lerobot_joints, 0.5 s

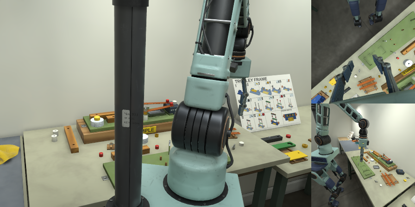R joints 14 14 0 109 -1 57 -19, 447 -106 245, -1 -1 -100, -10 99 -1, 73. Torso joints 376. Base. Camera -582 27 627, 93 11 -35, 14 -99 4
{"j1.pos": 14.2, "j2.pos": 14.4, "j3.pos": 0.3, "j4.pos": 109.4, "j5.pos": -0.8, "j6.pos": 56.7, "j7.pos": -19.3, "grip.pos": 53, "t1.pos": 376.1, "forward.pos": 0.0, "left.pos": 0.0, "turn_left.pos": 0.0}

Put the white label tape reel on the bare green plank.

{"j1.pos": 4.9, "j2.pos": 25.4, "j3.pos": 3.7, "j4.pos": 103.1, "j5.pos": -2.0, "j6.pos": 51.9, "j7.pos": -8.9, "grip.pos": 53, "t1.pos": 376.1, "forward.pos": 0.0, "left.pos": 0.0, "turn_left.pos": 0.0}
